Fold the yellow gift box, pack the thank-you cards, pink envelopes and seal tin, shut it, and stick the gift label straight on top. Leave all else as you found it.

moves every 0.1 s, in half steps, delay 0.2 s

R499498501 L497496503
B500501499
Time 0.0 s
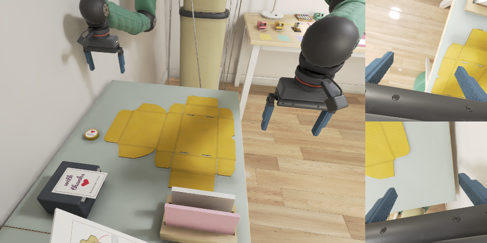C541 R432611443500600500401500514110e454598561 L569598349500600500401500514110e640549453

B500503498
L500496503 B500506495
B500509492
B500512490
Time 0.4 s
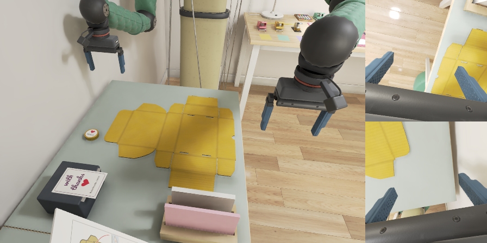C541 R432611443500600500401500515110e454598561 L568598349500600500401500514110e640549453

B500516488
B500519485
B500522482
B500525480
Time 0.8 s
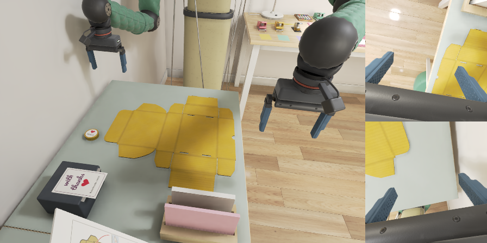C541 R433611446500600500402500518110e459598562 L567598347500600500402500518110e642549449

R500498503 B500528477
B501530475
B501534472
B501536470
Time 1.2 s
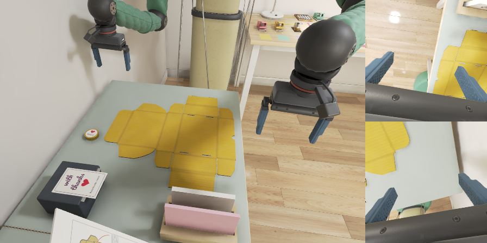C541 R436611450500600500403500523110e469598565 L564598344500600500403500523110e645549442

B500539468
B501542466
B501545464
B501546462
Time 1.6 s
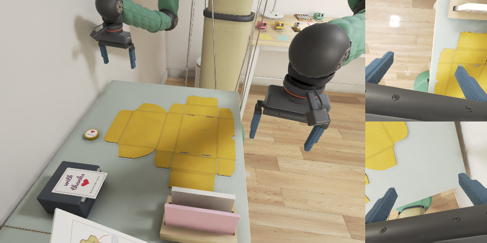C541 R442611456500600500405500532110e483598567 L559598338500600500405500532110e648549430

B501548461
B501551459
B501552457
B502555455
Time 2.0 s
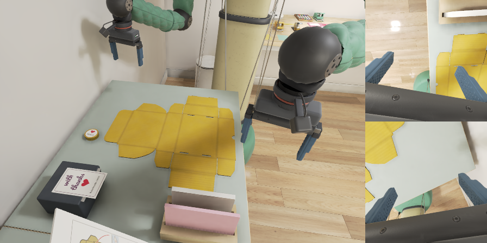C541 R449611463500600500409500543110e502598569 L552598333500600500409500542110e651549414

B502556455
B502558453
B502560451
B502559451
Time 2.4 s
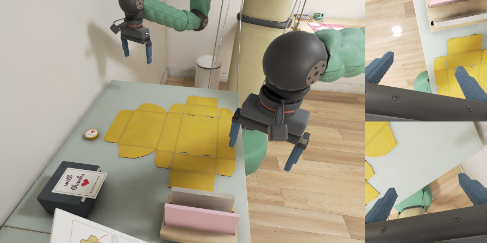C541 R458611470500600500416500554110e524598568 L543598328500600500416500554110e652549396

B502561450
B502563448
B502564448
B503565447
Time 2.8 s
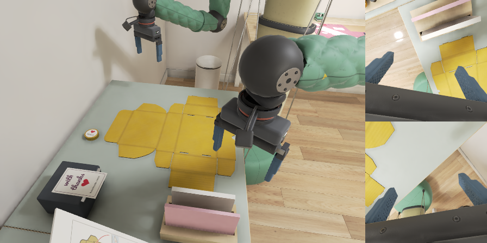C541 R469611476500600500424500566110e548598564 L533598323500600500424500565110e650549375

B503564448
B502564448
B502566446
B503565446
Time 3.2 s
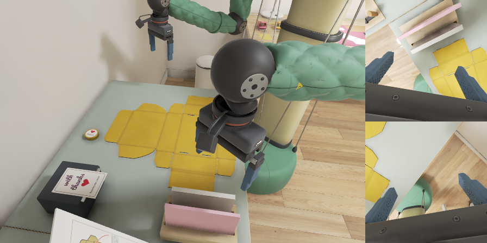C541 R482611481500600500435500576110e573598555 L522598320500600500435500576110e645549353

B503566446
B502565447
B502565447
B503563449
